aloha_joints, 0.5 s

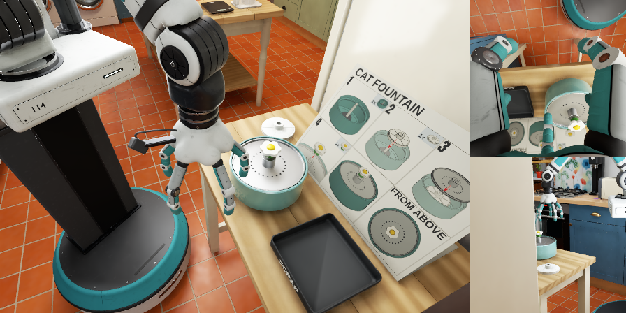R joints -6 23 115 0 42 -84, 532 46 178, 0 -1 -100, 0 100 -1, 138, tips 0 -77 147, 73 -24 147, 45 62 147, -45 62 147, -73 -24 147. Torso joints 725. Base. Camera 761 -185 573, -40 58 -71, 81 58 2
[-0.099, 0.395, 2.006, -0.007, 0.741, -1.465, 0.87, 0.000, -0.077, 0.147, 0.073, -0.024, 0.147, 0.045, 0.062, 0.147, -0.045, 0.062, 0.147, -0.073, -0.024, 0.147, 0.725, 0.000, 0.000, 0.000]

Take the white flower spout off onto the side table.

[-0.283, 0.485, 1.884, -0.001, 0.773, -1.287, 0.66, 0.000, -0.065, 0.147, 0.054, -0.017, 0.147, 0.033, 0.045, 0.147, -0.034, 0.045, 0.147, -0.054, -0.017, 0.147, 0.725, 0.000, 0.000, 0.001]
